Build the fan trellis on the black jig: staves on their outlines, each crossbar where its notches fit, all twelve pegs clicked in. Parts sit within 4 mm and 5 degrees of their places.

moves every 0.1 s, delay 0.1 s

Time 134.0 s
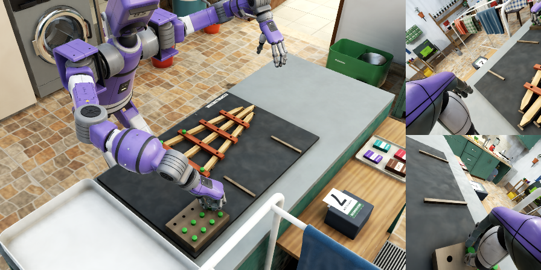C541 R509741440500600500600500507008t515533624i524556625m506556625r490541566e421687471 L565697587500600500445500583096t515512623i521394624m504394625r487393622e522684665

R500499500i499494498
R500492500i499494498r500500497
R500483500t500514496i498493498m500492496r500500497
R500475503
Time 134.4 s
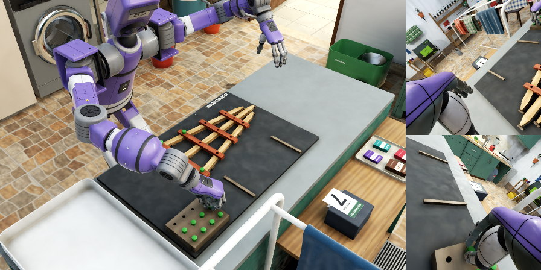C541 R509738440500600500600500507006t516535624i524556625m506556625r490541562e421686471 L565697587500600500445500583096t515512623i521394624m504394625r487393622e522684665

R500473509500498500500m500491496r500500497
R498480523500497500500
R496489536500496500500t500515495r500501497
R494496547501496499500t500516494i499493497
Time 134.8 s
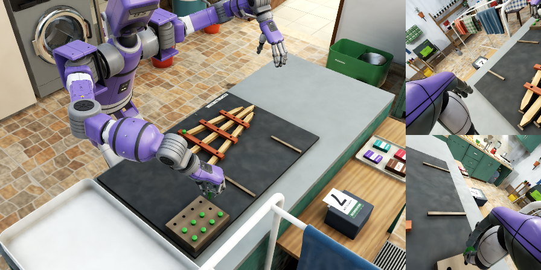C541 R508730449500600500599500511006t516535624i523556625m506556626r490541558e416681470 L565697587500600500445500583096t515512623i521394624m504394625r487393622e522684665

R494499552501495499500t500518493i499492497m499490495r500501498e477490496
R494500555501495499500t500519493i499491497m499489495r500501499e484490498
R495500554501495499500r500501499e489492499
R495501553501495500500m500489494r500501499e491493500
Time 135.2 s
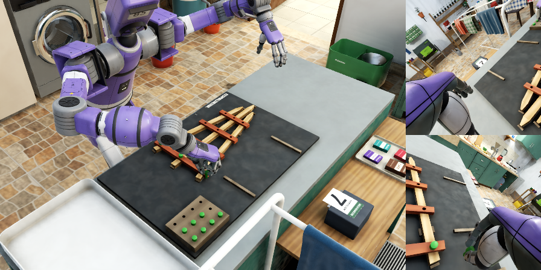C541 R506730469502600500599498516005t515535624i524556625m505556626r490542557e409677469 L565697587500600500445500583096t515512623i521394624m504394625r487393622e522684665

R495500550501495500500e496491501
R495500547501495499500e498493501
R495499545501496499500e499494501
R495500542502496500500e503492502
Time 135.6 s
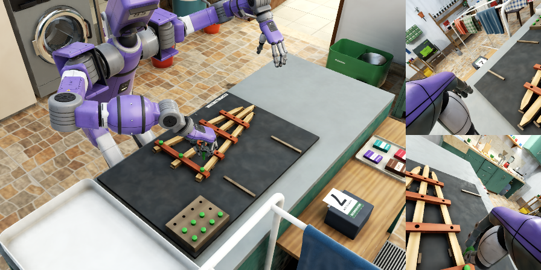C541 R503730492503600501597497524005t515535624i524555625m506556626r490543556e406673469 L565697587500600500445500583096t515512623i521394624m504394625r487393622e522684665

R496500537501496500500e505493502
R497500535501497500500e506494502
R497500532501497499500
R497501529501497499500
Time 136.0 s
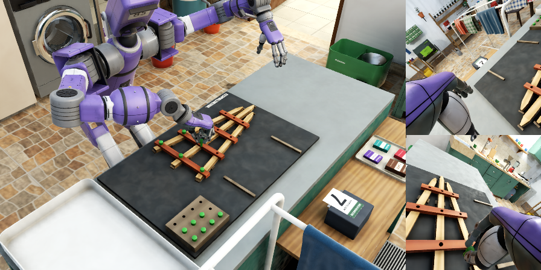C541 R501730507503600502596496528005t515535624i524555625m506556625r490543556e409671470 L565697587500600500445500583096t515512623i521394624m504394625r487393622e522684665

R497502525501497500500
R498507520
R499511514500498500500
R499512508
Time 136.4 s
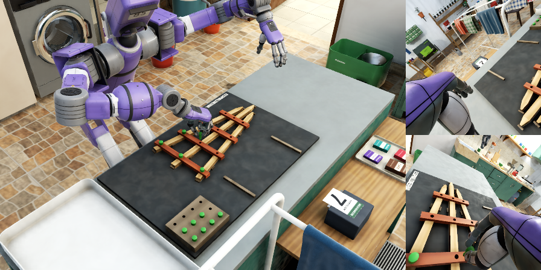C541 R500732516503600503595496531005t515535624i524555625m506556625r490543556e411671471 L565697587500600500445500583096t515512623i521394624m504394625r487393622e522684665

R499511503
R500508501
R500503500
hold
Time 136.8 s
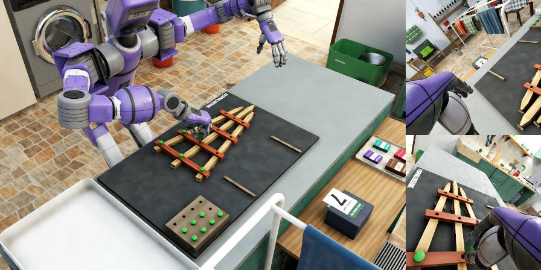C541 R500736517504600503595496532005t515535624i524555625m506556625r490543556e412673470 L565697587500600500445500583096t515512623i521394624m504394625r487393622e522684665

hold
R500502500
R500504499
R500506499
R500506500
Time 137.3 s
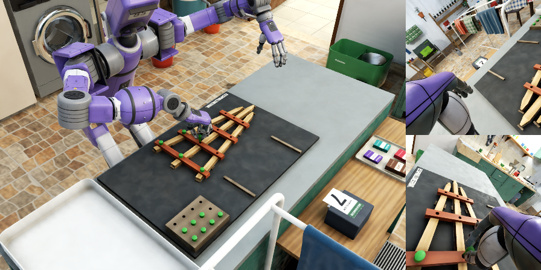C541 R500737517504600503595496532005t515535624i524555625m506556625r490543556e412673470 L565697587500600500445500583096t515512623i521394624m504394625r487393622e522684665

R500507500
R500508500e501500500
R500510500
R499512500
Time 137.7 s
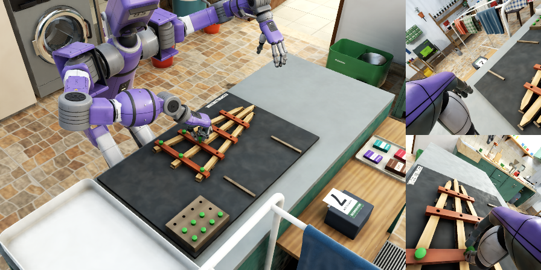C541 R500739517504600503595495532005t515535624i524555625m506556625r490543556e413674470 L565697587500600500445500583096t515512623i521394624m504394625r487393622e522685665

R500512500
R499513500
hold
hold
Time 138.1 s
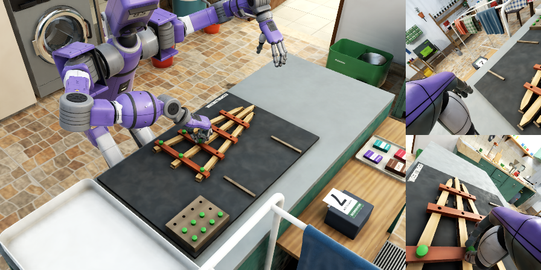C541 R500742517504600503595495532005t515535624i524555625m506556625r490543556e413676470 L565697588500600500445500583096t515512623i521394624m504394625r487393622e522685665

hold
R499504500t500509497i499496498m500494497
R500501500t500499500i500499500m500499500
R500500500i500501500m500501500
Rt500499500i500502500m500502500
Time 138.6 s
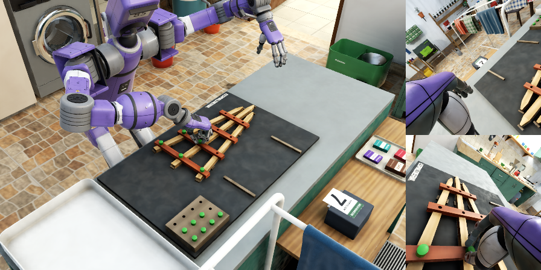C541 R500742517504600503595496532008t515533624i525556625m506557625r490543556e413675470 L565697587500600500445500583096t515512623i521394624m504394625r487393622e522685665

R499499500t500499500i500502500m500502500
R500498500t500498500i500503500m500503500
R500492500t500494500i500509500m500508500r500499504
R500485498t500496500i499508500m500508500r500497506
R500481492500502500500m500505500r500497507
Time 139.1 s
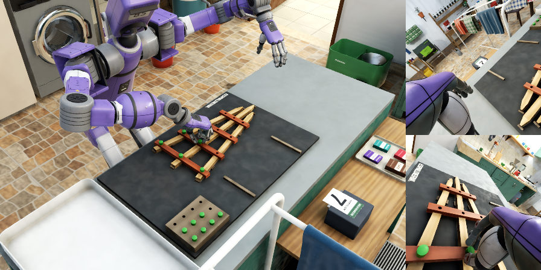C541 R500740517504600503595495532018t515529624i525562625m506563625r490542558e412674470 L565697587500600500445500583096t515512623i521394624m504394625r487393622e522685665

R501481484500503500500i499501500m500501500r500499506
R501487471500504501500r500500504
R500495461500505501500e486499498
R501500453499506501500r500500501
